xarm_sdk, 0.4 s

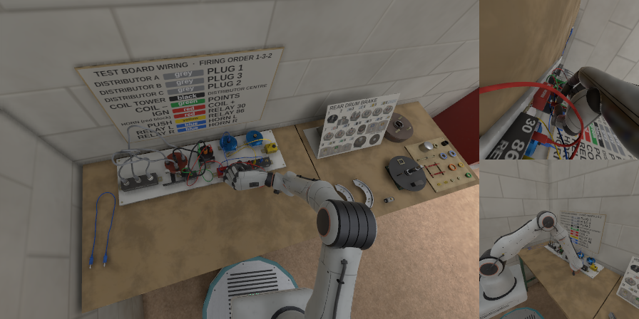R 702 152 80, 81 49 -31, -51 86 2, 0, tips 24 51 155, 27 77 157, 9 65 89, -14 61 79, -31 60 72. Base. Camera 300 244 989, 42 -14 -89, -9 -99 11
arm.set_servo_cartesian([701.6, 151.5, 80.1, 175.4, 72.0, -153.6])
arm.set_gripper_position(0)
arm.move_thumb(24.3, 51.3, 154.7)
arm.move_index(27.0, 76.8, 157.2)
arm.move_middle(9.4, 64.5, 88.7)
arm.move_ring(-14.4, 61.0, 79.3)
arm.move_little(-31.5, 59.9, 71.8)
base.move(0.0, 0.0, 0.0)

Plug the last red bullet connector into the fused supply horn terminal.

arm.set_servo_cartesian([701.2, 152.0, 82.5, 172.3, 71.6, -157.1])
arm.move_thumb(25.3, 58.3, 152.7)
arm.move_index(27.0, 70.8, 154.2)
arm.move_middle(9.3, 64.6, 88.7)
arm.move_ring(-15.0, 61.5, 79.4)
arm.move_little(-31.4, 60.0, 71.5)
